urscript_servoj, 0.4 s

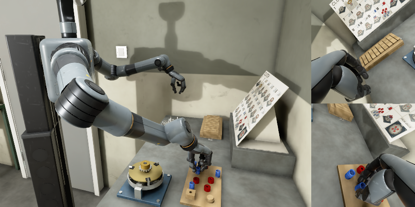R joints 16 80 -55 112 28 -28 53, 510 -320 37, 0 0 -100, 97 25 0, 12, tips 17 32 124, 25 60 125, 6 60 125, -13 40 67. L joints 29 53 -23 104 59 -69 4, 625 254 204, 0 1 -100, -86 51 0, 13, tips 17 -32 124, 25 -62 124, 6 -61 124, -13 -40 66. Torso joints 714. Base. Camera 194 -963 524, 22 93 -30, 97 -23 -1
servoj([0.2767, 1.3923, -0.9661, 1.9570, 0.4965, -0.4957, 0.9202]) # right
rq_move(222) # right
set_thumb([0.017, 0.032, 0.124]) # right
set_index([0.025, 0.060, 0.125]) # right
set_middle([0.006, 0.060, 0.125]) # right
set_ring([-0.013, 0.040, 0.067]) # right
servoj([0.5056, 0.9335, -0.3942, 1.8148, 1.0374, -1.1960, 0.0659]) # left
rq_move(221) # left
set_thumb([0.017, -0.032, 0.124]) # left
set_index([0.025, -0.062, 0.124]) # left
set_middle([0.006, -0.061, 0.124]) # left
set_ring([-0.013, -0.040, 0.066]) # left
set_torso([0.714])
set_base([0.000, 0.000, 0.0000])

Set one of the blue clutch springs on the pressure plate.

servoj([0.2846, 1.4235, -0.9596, 1.9882, 0.5206, -0.5050, 0.9202]) # right
rq_move(255) # right
set_thumb([0.018, 0.045, 0.119]) # right
set_index([0.025, 0.055, 0.122]) # right
set_middle([0.006, 0.055, 0.122]) # right
set_ring([-0.013, 0.040, 0.064]) # right
set_base([0.000, 0.000, 0.0002])
